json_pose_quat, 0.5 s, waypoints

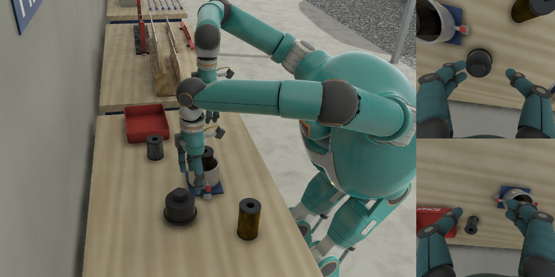R 471 -117 185, -1 0 -100, 0 100 0, 78, tips 0 -51 146, 12 44 147, -12 44 147. L 598 135 149, 0 -1 -100, 1 100 -1, 70, tips 0 45 146, 12 -42 147, -12 -42 147. Base. Camera 840 885 775, -30 -79 -54, -94 34 2
{"right": {"position": [0.471, -0.117, 0.185], "rotation": [0.003, -0.001, -1.000, 0.001], "gripper": 0.078, "thumb": [0.000, -0.051, 0.146], "index": [0.012, 0.044, 0.147], "middle": [-0.012, 0.044, 0.147]}, "left": {"position": [0.598, 0.135, 0.149], "rotation": [0.000, 0.007, 1.000, -0.003], "gripper": 0.070, "thumb": [0.000, 0.045, 0.146], "index": [0.012, -0.042, 0.147], "middle": [-0.012, -0.042, 0.147]}, "base": [0.000, 0.000, 0.000]}

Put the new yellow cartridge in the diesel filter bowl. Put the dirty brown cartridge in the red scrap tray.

{"right": {"position": [0.513, -0.017, 0.159], "rotation": [-0.003, 0.000, -1.000, 0.003], "gripper": 0.067, "thumb": [0.000, -0.041, 0.145], "index": [0.012, 0.038, 0.146], "middle": [-0.012, 0.038, 0.146]}, "left": {"position": [0.510, 0.204, 0.145], "rotation": [0.000, 0.036, 0.999, 0.000], "gripper": 0.069, "thumb": [0.000, 0.043, 0.145]}}
